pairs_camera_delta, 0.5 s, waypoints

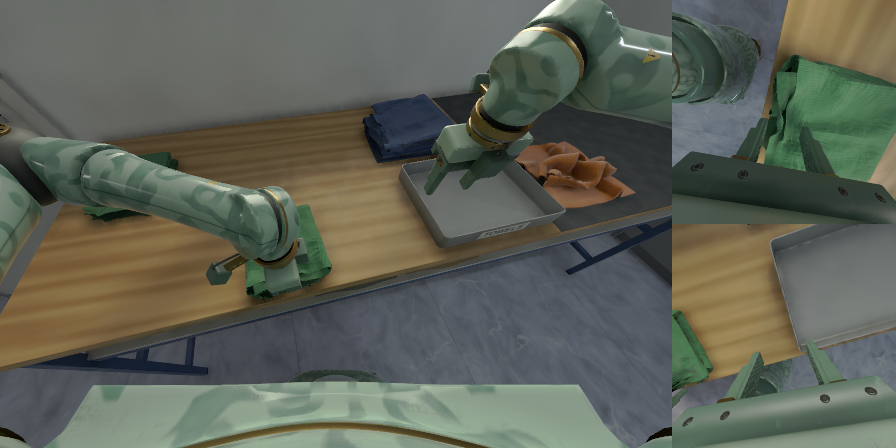R 205 -72 412, -1 42 91, 98 -16 8, 60. L -94 100 452, -2 50 87, -28 -84 47, 45. Base. Head 0 55. Camera 472, 0 -57 -82

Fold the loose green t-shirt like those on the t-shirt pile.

L: position x=+3 y=+11 z=-6 rotation rx=-5.4 ry=+1.4 rz=-0.9 grip=+15 | base forward=+0 left=+0 turn_left=+0.0
